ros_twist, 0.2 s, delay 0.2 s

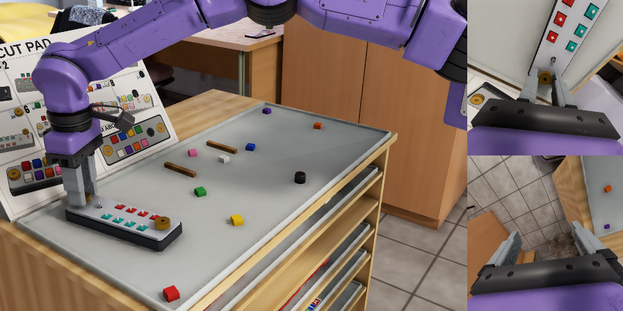R 500 -160 228, 0 0 -100, 0 100 0, 94. L 472 678 51, 0 0 -100, -59 81 0, 28. Base. Camera -256 939 469, 70 -57 -43, -63 -77 -1

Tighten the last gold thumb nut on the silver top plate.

right_twist: {linear: {x: 0.000, y: 0.000, z: 0.000}, angular: {x: 0.00, y: 0.00, z: 0.00}}
right_gripper: {position: 0.094}
left_twist: {linear: {x: 0.000, y: 0.000, z: 0.000}, angular: {x: 0.00, y: 0.00, z: 2.19}}
left_gripper: {position: 0.028}
cmd_vel: {linear: {x: 0.000, y: 0.000}, angular: {z: 0.00}}
